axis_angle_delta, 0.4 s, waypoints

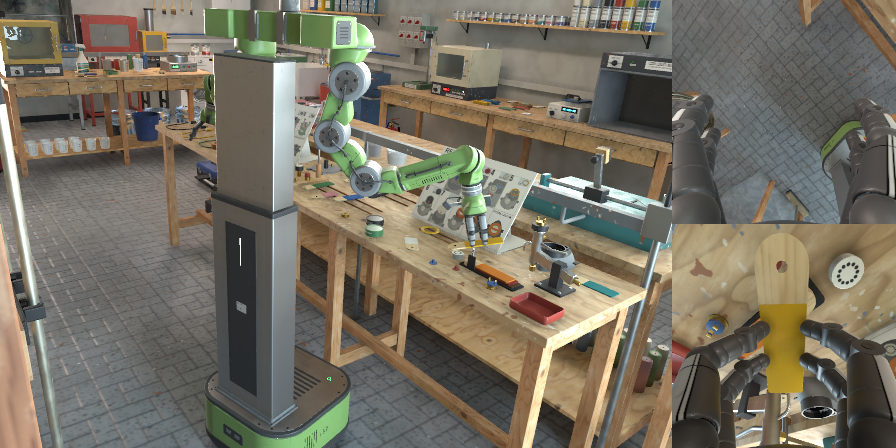R 278 -573 923, 11 -21 -97, 84 54 -2, 27, tips 18 -20 146, 18 23 146, -18 23 146, -18 -23 146. L 212 611 1028, 10 30 -95, 52 -83 -21, 126, tips 18 74 147, 18 -74 147, -18 -74 147, -18 74 147. Base. Camera -1249 -1201 1574, 74 57 -37, 63 -78 5

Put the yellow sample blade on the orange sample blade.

right position: -0.6 -3.3 -0.4; rotation: 0.24 -0.05 -0.97 36.9; gripper: 1.2; thumb: 0.0 0.8 -0.3; index: 0.0 -1.5 -0.5; middle: 0.0 -1.5 -0.5; ring: 0.0 1.6 -0.5
left position: 0.0 0.0 0.0
base: 0.0 0.0 0.0
